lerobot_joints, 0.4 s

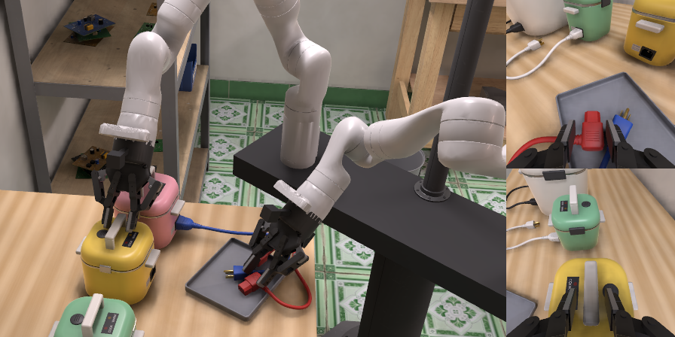R joints -12 30 -6 102 -58 24 85, 680 -300 150, 59 30 -75, 46 -89 0, 36. L joints 22 62 -58 107 -63 -76 60, 527 -86 46, 74 -15 -66, -25 -97 -5, 38. Camera 1289 468 979, -64 -49 -59, -63 77 4
{"right_j1.pos": -12.3, "right_j2.pos": 30.0, "right_j3.pos": -5.6, "right_j4.pos": 101.9, "right_j5.pos": -58.4, "right_j6.pos": 23.5, "right_j7.pos": 85.2, "right_grip.pos": 42, "left_j1.pos": 22.2, "left_j2.pos": 62.4, "left_j3.pos": -58.5, "left_j4.pos": 106.7, "left_j5.pos": -62.8, "left_j6.pos": -75.6, "left_j7.pos": 59.6, "left_grip.pos": 45}

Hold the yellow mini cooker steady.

{"right_j1.pos": -12.7, "right_j2.pos": 30.2, "right_j3.pos": -6.1, "right_j4.pos": 102.2, "right_j5.pos": -59.0, "right_j6.pos": 23.0, "right_j7.pos": 85.9, "right_grip.pos": 42, "left_j1.pos": 22.1, "left_j2.pos": 62.7, "left_j3.pos": -58.4, "left_j4.pos": 106.9, "left_j5.pos": -62.3, "left_j6.pos": -75.5, "left_j7.pos": 59.3, "left_grip.pos": 45}
